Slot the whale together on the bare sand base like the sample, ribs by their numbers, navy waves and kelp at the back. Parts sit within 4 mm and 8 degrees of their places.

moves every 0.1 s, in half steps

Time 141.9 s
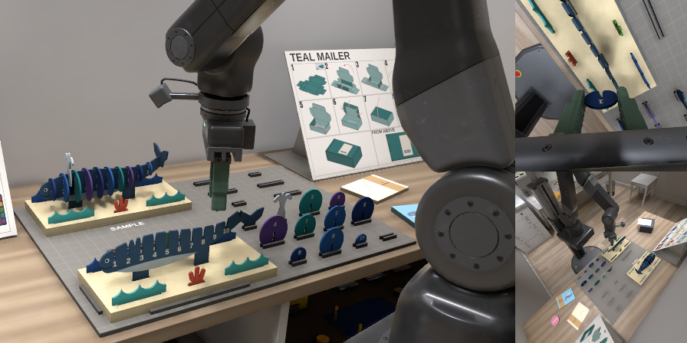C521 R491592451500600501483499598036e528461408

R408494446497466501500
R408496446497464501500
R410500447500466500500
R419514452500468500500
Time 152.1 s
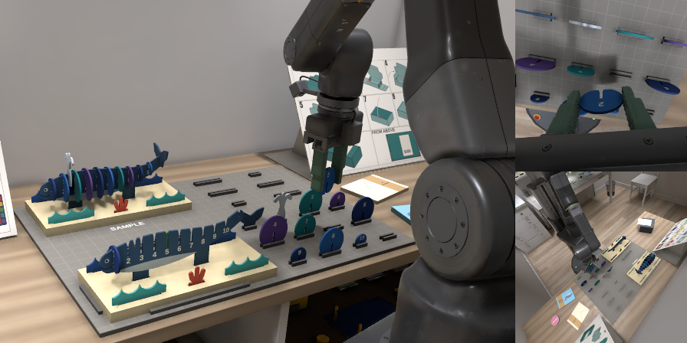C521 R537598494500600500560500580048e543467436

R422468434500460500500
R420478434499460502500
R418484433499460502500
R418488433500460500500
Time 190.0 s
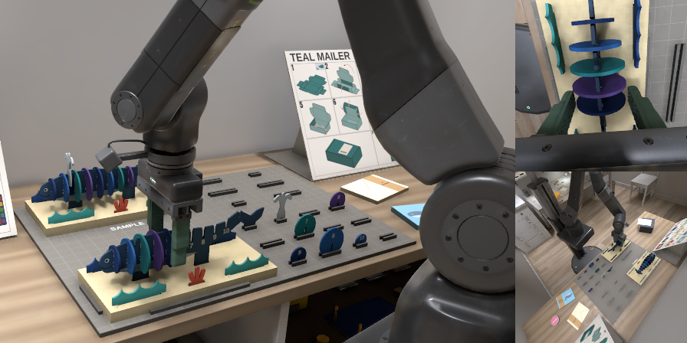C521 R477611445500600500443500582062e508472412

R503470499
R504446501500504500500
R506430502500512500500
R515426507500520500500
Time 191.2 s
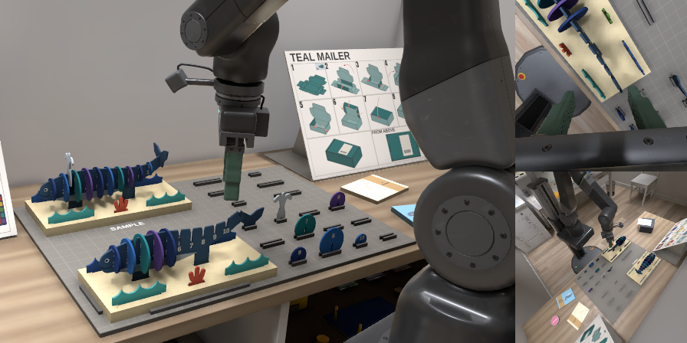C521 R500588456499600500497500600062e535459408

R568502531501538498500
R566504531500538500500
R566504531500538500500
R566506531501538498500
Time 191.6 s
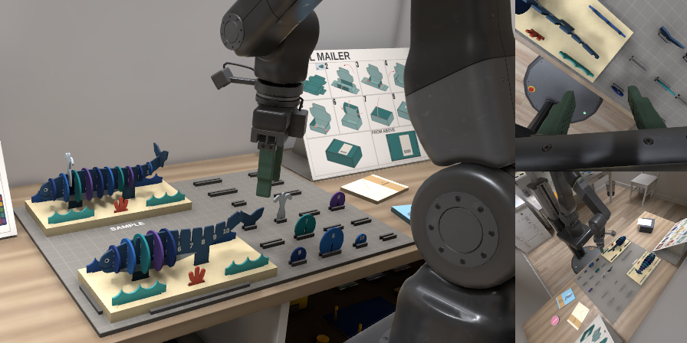C521 R514589463499600500525501597062e540458411

R566508531501538498500
R566512531500538500500
R564516530502538501500
R562522530501538498500
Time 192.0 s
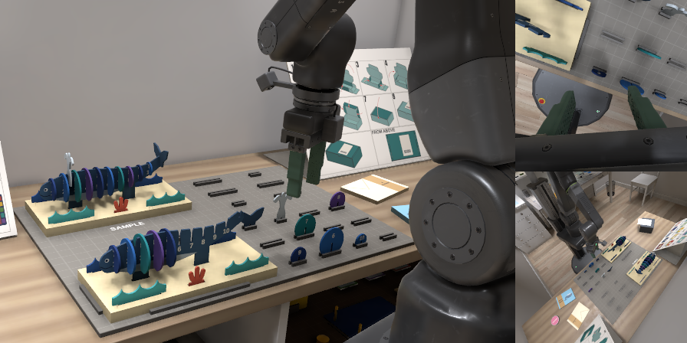C521 R528592470499600500551501586062e544459417

R558528528501538498500
R554538527501538498500
R546548520500538500500
R533554514500534500500
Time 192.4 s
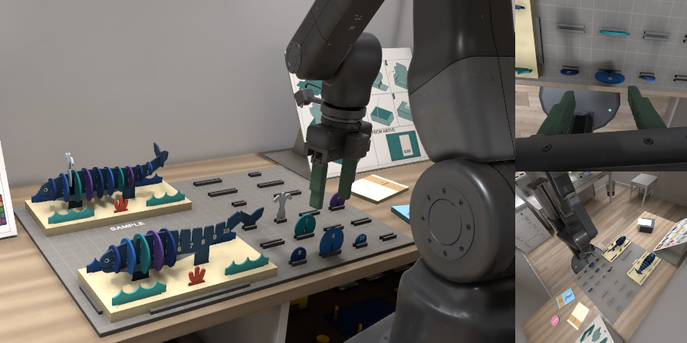C521 R539600476500600500573501568062e544463427

R519552508503526499500
R508540502503516499500
R503518499500508500500
R501504498
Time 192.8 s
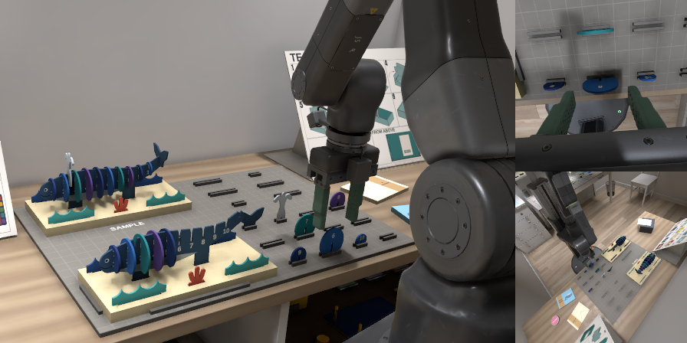C521 R542608477500600500582500557062e542467435

hold
hold
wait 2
R499498497
hold
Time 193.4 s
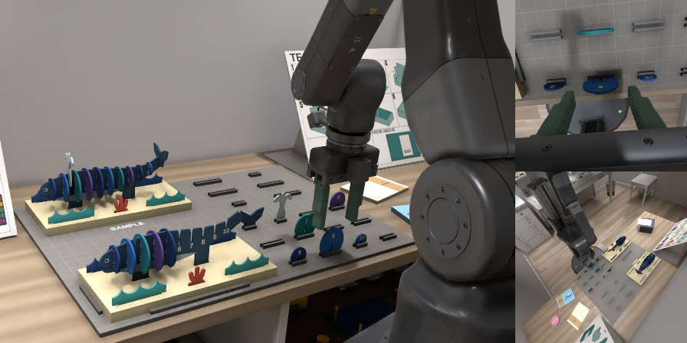C521 R542608477500600500582500557062e542467435

hold
hold
R501520498
R501540498
R501548498
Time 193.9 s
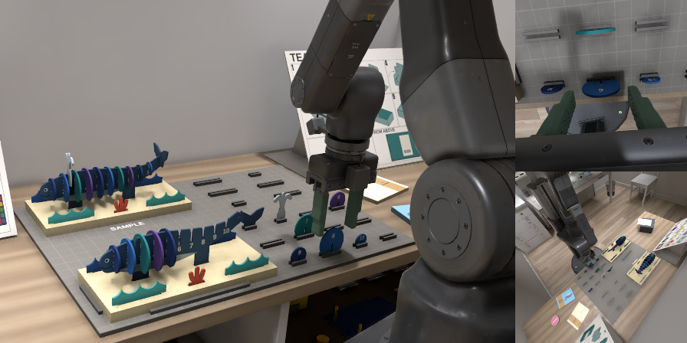C521 R542613477500600500582500557062e541470439

R501542498
R501526498
R499512497
hold
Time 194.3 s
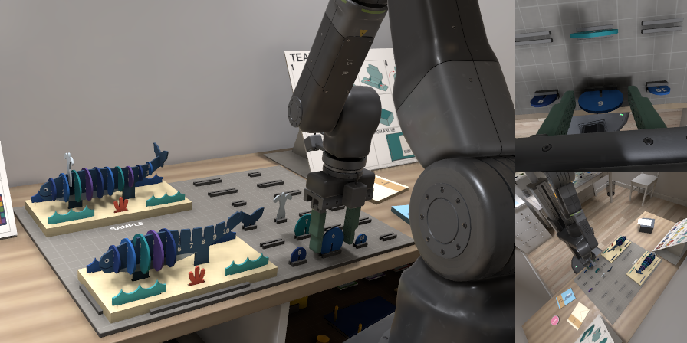C521 R542619477500600500582500557062e538474444

R501500498
R500498500502500501482
hold
R501500498500500500500
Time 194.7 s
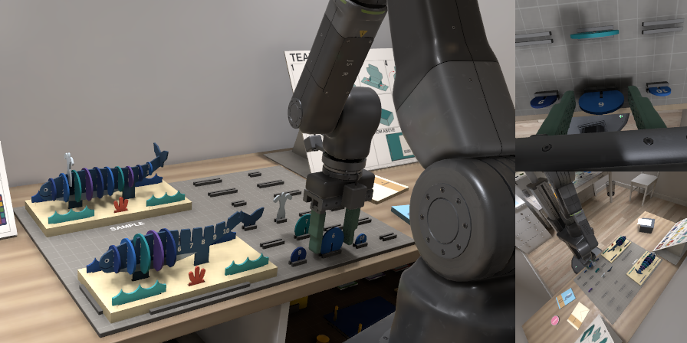C521 R542619477500600500582500557061e538474445

hold
hold
hold
hold
R501500498500500500493
R501500498500500500504
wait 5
R501474498500494500500
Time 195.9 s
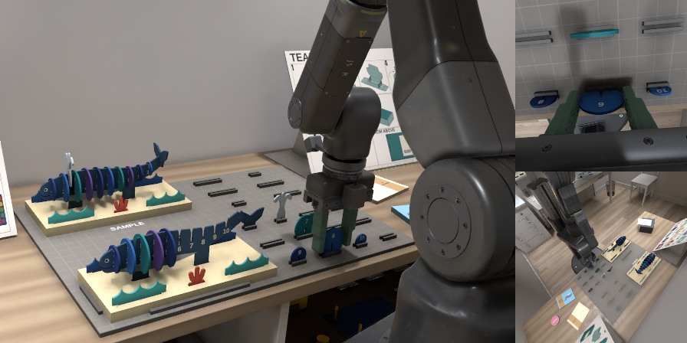C521 R542619477500600500582500557050e538474445

R501448498500486500500
R501424498500474500500
R501414498500466500500
R501408498500462500500
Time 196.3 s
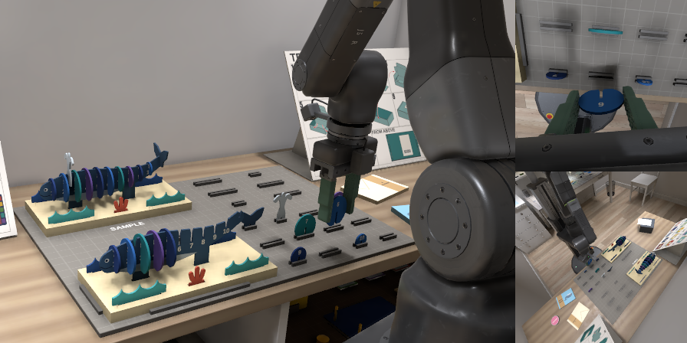C521 R542602477500600500569500573050e544465432

R499408497500460500500
R488412492500460500500
R471420485500462500500
R451436475500462500500
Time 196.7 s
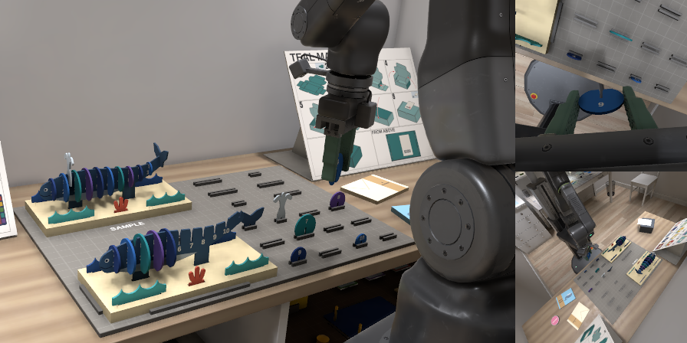C521 R538584475500600500545500589050e549458415

R433454467500460500500
R422472461500460500500
R418484460500460500500
R418492460500462500500
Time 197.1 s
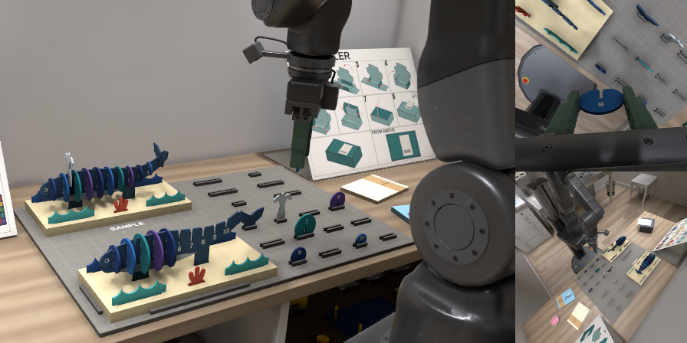C521 R521579467500600501516499599050e548456406

R418496460499462502500
R418500460499462502500
R416504460499460502500
R416510460500460500500
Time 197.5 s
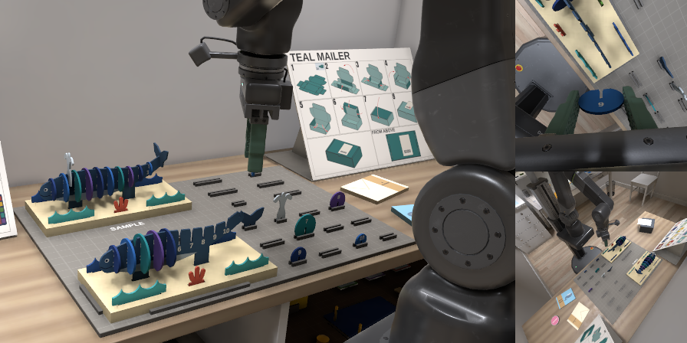C521 R503579458500600501487499599050e543456404

R418514460500462500500
R422522461497462501500
R427532465497460501500
R438550470499462502500
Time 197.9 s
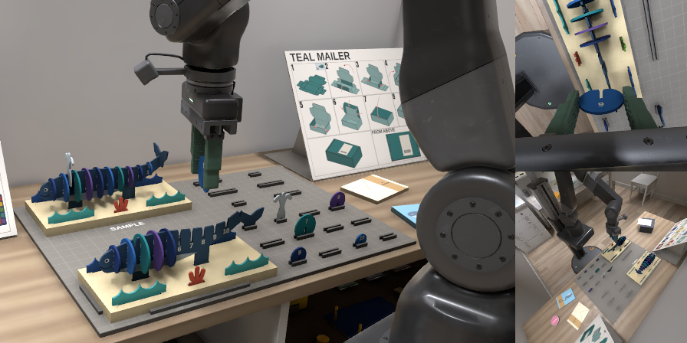C521 R487585451501600500459500591050e533459405

R451562475499464502500
R471560485499472502500
R487548494500482500500
R499526497
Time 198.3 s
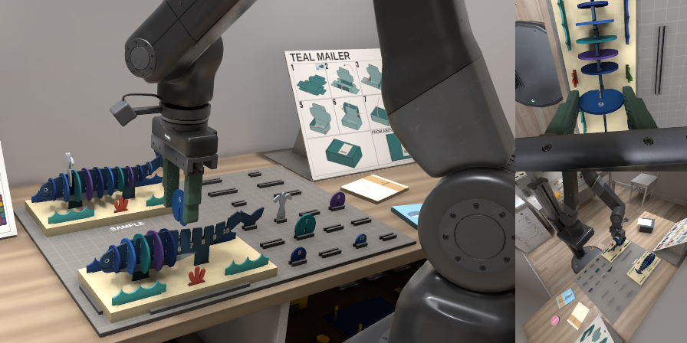C521 R481597448500600500443500582050e521464408

hold
hold
hold
R503500499500498500500
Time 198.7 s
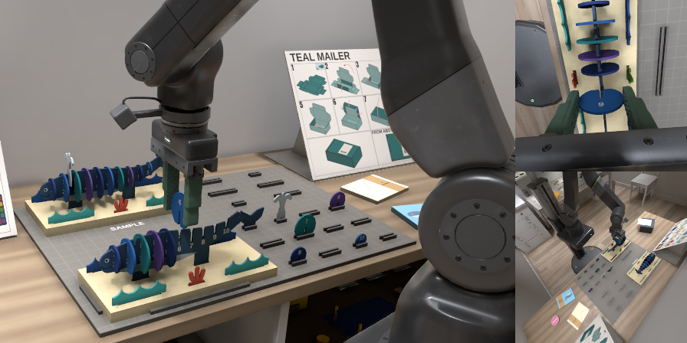C521 R481597448500600500443500582050e520464409

hold
R501506498
R500518500
R502530501
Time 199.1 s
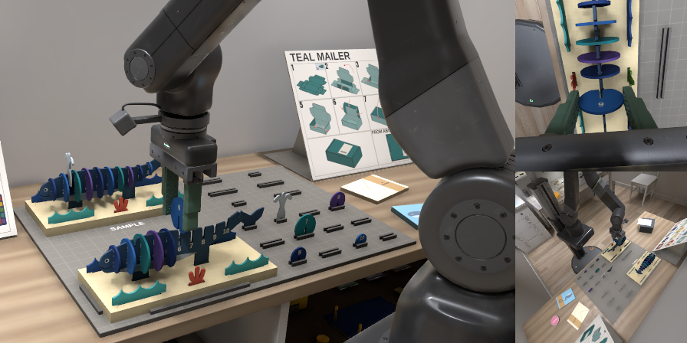C521 R481600448500600500443500582050e519465409

R502534501
R503532499
R501530498
R501528498
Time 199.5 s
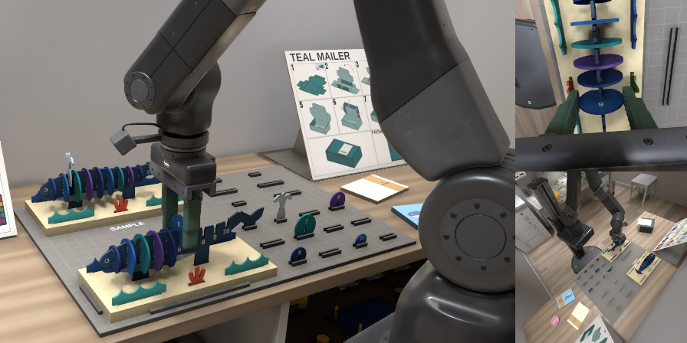C521 R481606448500600500443500582050e514468412

R501528498
R503524499
R502518501
R500510500
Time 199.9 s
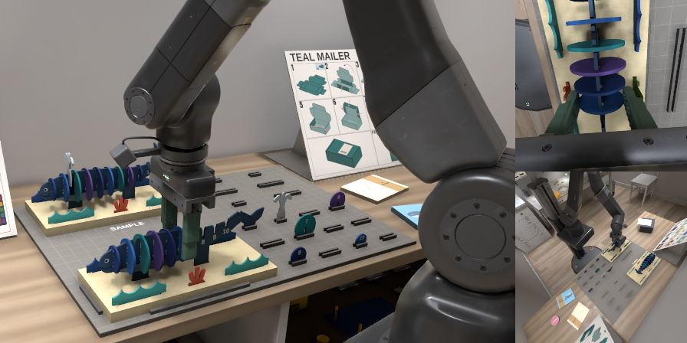C521 R481611448500600500443500582050e510471414

hold
hold
R503502499501500503510
R503502499501500503508
R503502499500500500500
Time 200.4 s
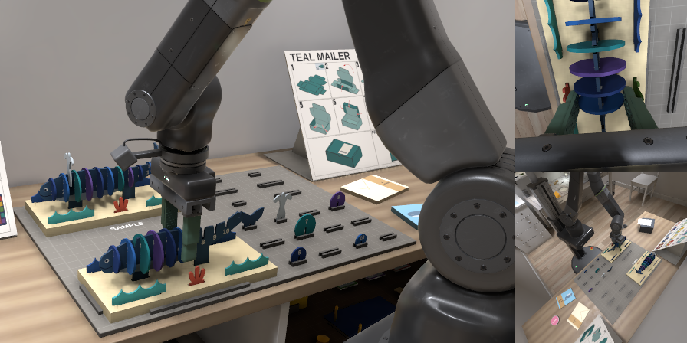C521 R481611448499600501443499582050e510471414

hold
R500500500
hold
R503494499
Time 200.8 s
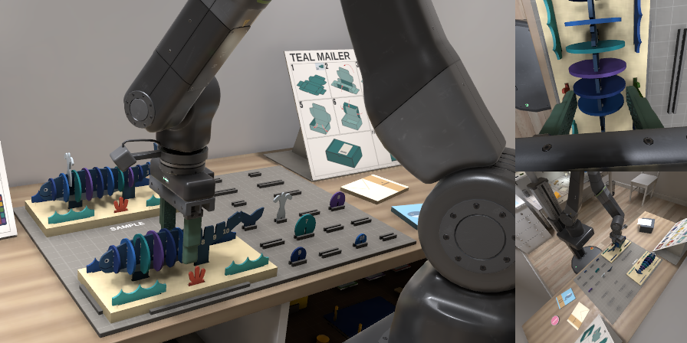C521 R481611448500600500443500582058e510471414

R503474499
R502452501500502500500
R504438501500512500500
R507434504500522500500
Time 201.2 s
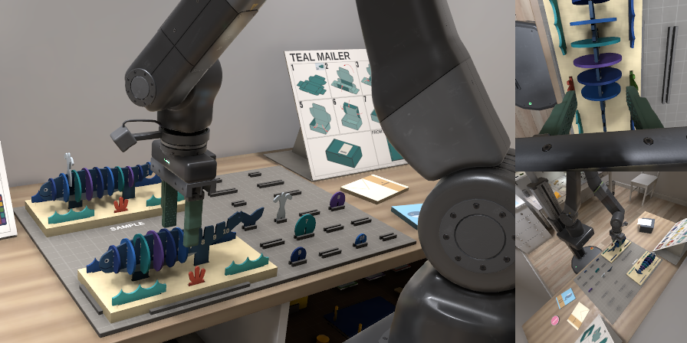C521 R481603448500600500446500584058e516467411

R519440514500530500500
R530450524500534500497
R541466531500538500500
R545480537500538500500
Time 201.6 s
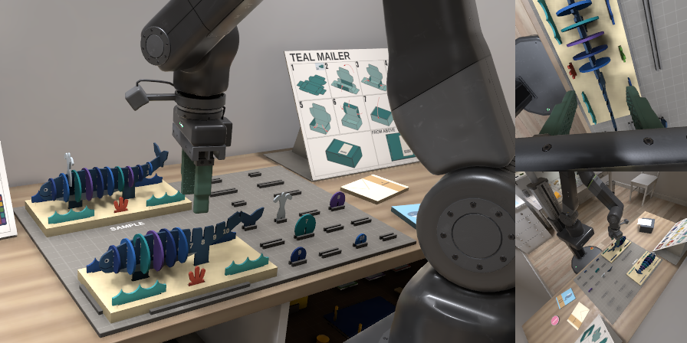C521 R486592453500600500468500595058e526462409

R548492540500538500500
R548500540500538500500
R550506541501538498500
R550510541501536498500
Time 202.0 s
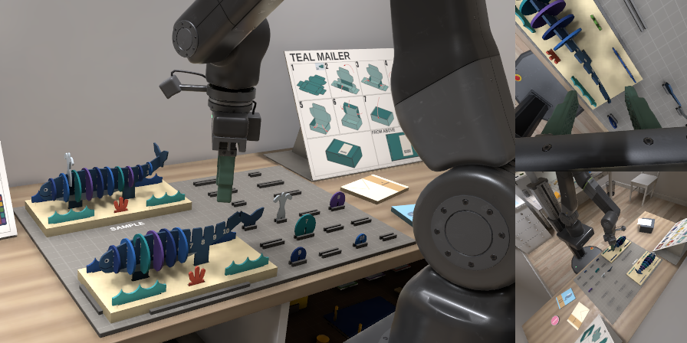C521 R497592462500600500496500600055e530462413

R548512540500536500500
R546514539502538501500
R546516539502538501500
R547518538500538500500
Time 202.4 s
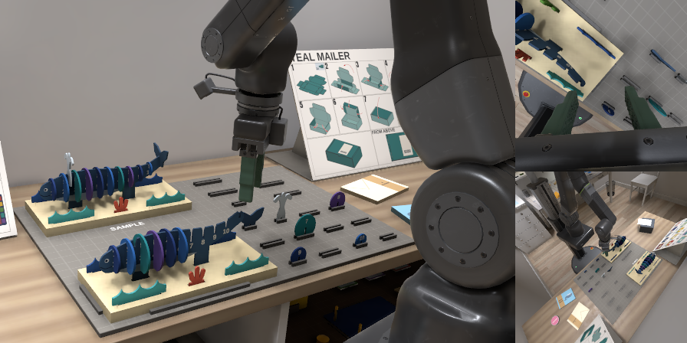C521 R507595470499600500523500597055e532463419

R547518538500538500500
R546516539501536498500
R547516538501536498500
R547518538500538500500
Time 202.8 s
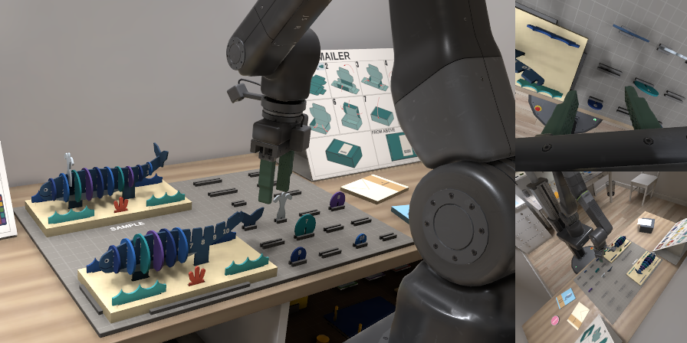C521 R517599479500600500549500587055e534465427

R549518538500538500500
R546518539500538500500
R545520537503538499500
R542526534503536499500
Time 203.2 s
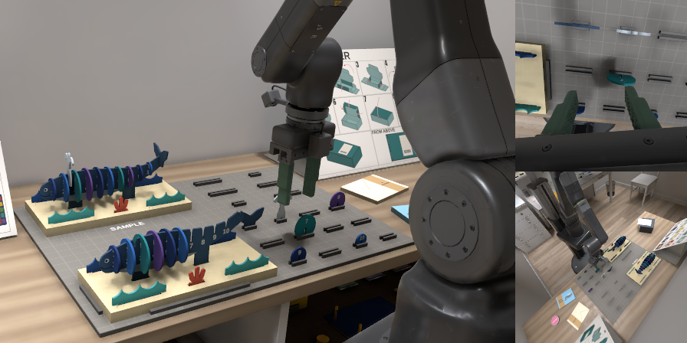C521 R527603487500600500572500570055e537469435

R532530525500528500500
R521532515500520500500
R509522505
R503508499500504500500
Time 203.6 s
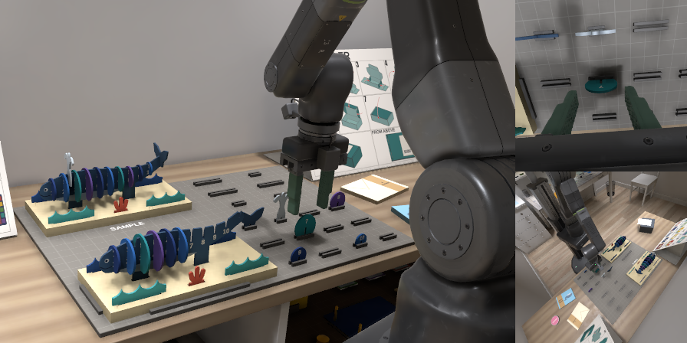C521 R532610491500600500582500558055e537473442

hold
hold
R501518498
R501536498
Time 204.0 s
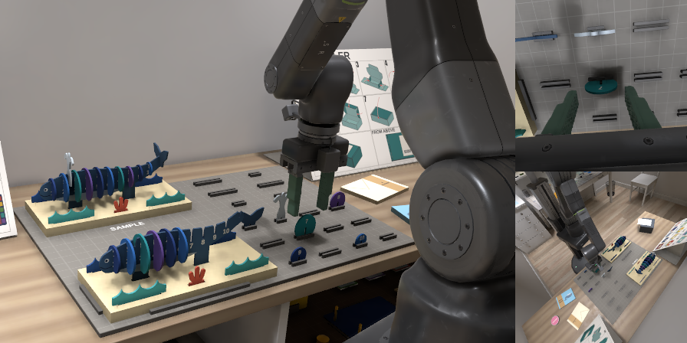C521 R532611491500600500582500557055e536473443

R501544498
R501536498
R501524498
R501510498
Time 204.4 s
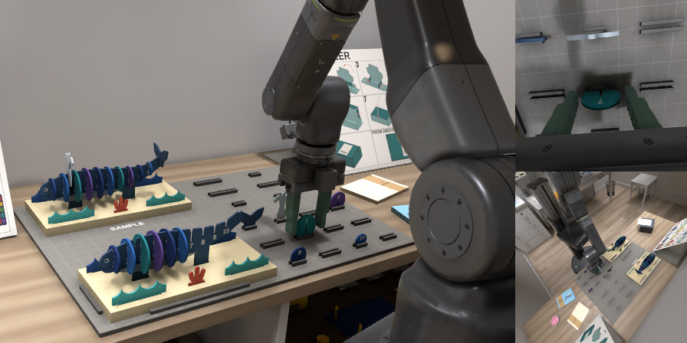C521 R532619491500600500582500557055e534478449

R501502498
hold
R499500497502500501484
hold
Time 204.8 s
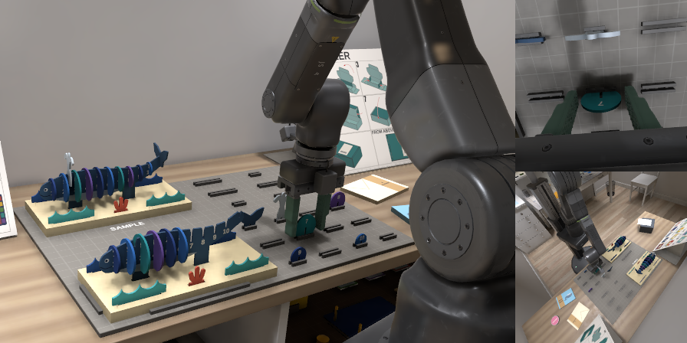C521 R532620491500600500582500557055e534479449

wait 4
R501498498500500500493
R501500498500500500504
hold
hold
R501498498
hold
hold
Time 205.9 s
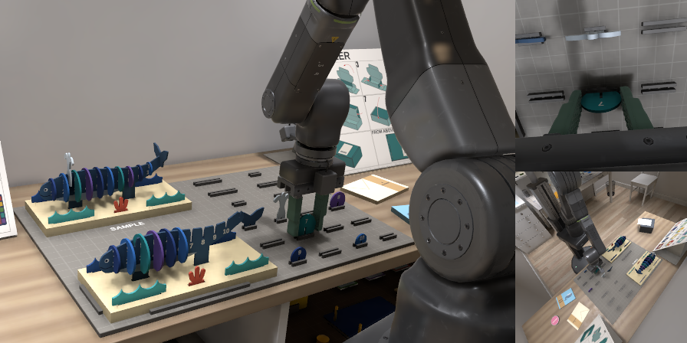C521 R532620491500600500582500557044e534479449

R501474498500496500500
R499450496500492500500
R496436492500480500500
R489436488500468500500
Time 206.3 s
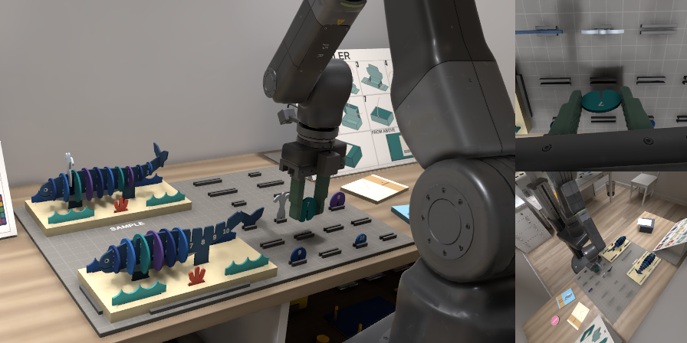C521 R531610490499600500576500565044e536473443

R479438481500462500500
R471444472500460500500
R464450466500460500500
R459458462500460500500
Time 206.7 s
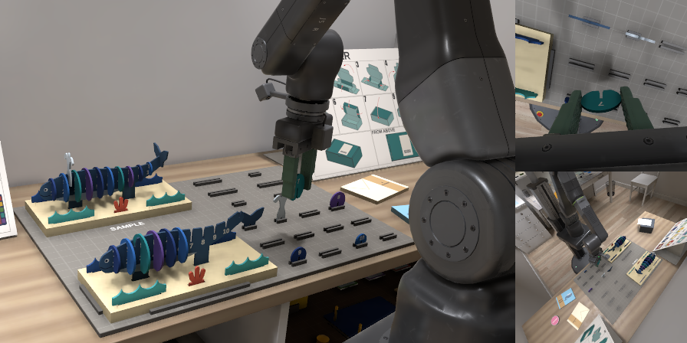C521 R524598485500600500553500585044e537466432

R456464459500460500500
R454468459500462500500
R453472456500462500500
R451476456500460500500
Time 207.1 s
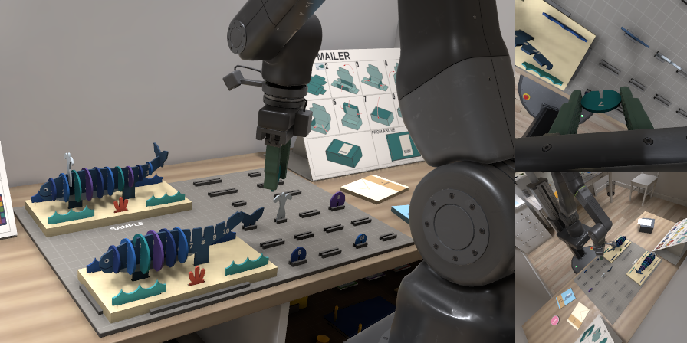C521 R514592476500600501527499596044e536462422

R451480456500460500500
R451482456500460500500
R451484454499462502500
R450486453497462501500
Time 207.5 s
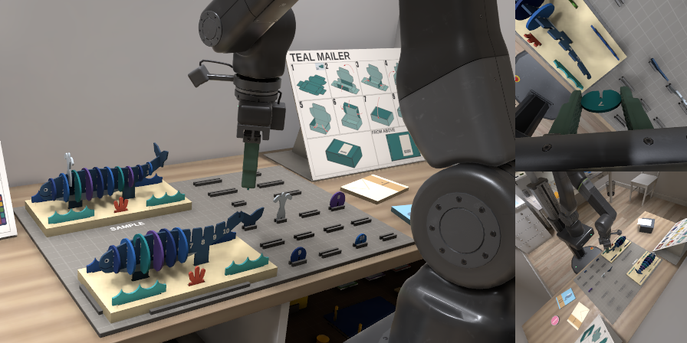C521 R503588467500600501498499600044e535460414

R449490455500460500500
R449494455500460500500
R451500454500462500500
R451508456499462502500
